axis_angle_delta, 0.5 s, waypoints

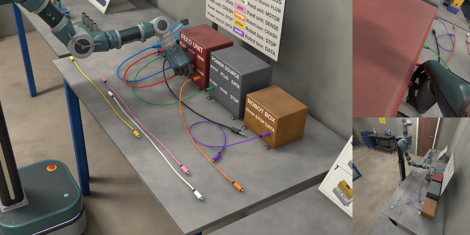R 644 -315 40, 30 12 -95, 2 -99 -12, 3, tips 14 34 105, 18 60 109, 7 45 63, -10 43 56, -22 42 51. Base. Camera -220 -1772 989, 40 72 -57, 87 -49 0

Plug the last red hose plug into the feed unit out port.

position: 1.5 0.3 0.0; rotation: -0.10 -1.00 0.00 0.5; gripper: 0.0; thumb: 0.7 2.3 -1.4; index: 0.5 -2.5 -1.8; middle: 0.0 0.0 0.0; ring: 0.0 0.0 0.0; little: 0.0 0.0 0.0
base: 0.0 0.0 0.1
